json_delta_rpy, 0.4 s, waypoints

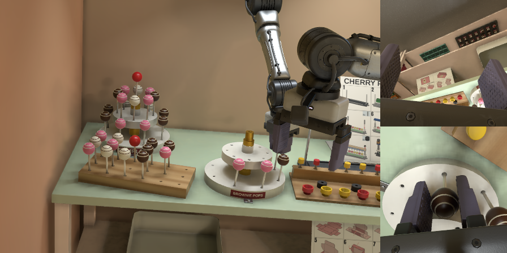R -43 -240 103, -11 3 -99, 26 96 0, 31. L 561 100 366, 0 0 -100, 0 -100 0, 94. Base. Camera 1417 456 724, -77 -54 -34, -60 80 8

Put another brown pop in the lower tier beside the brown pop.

{"right": {"position": {"x": -0.3, "y": -0.8, "z": -4.9}, "grip": 0.42}, "left": {"position": {"x": -0.1, "y": -0.1, "z": 0.0}}}
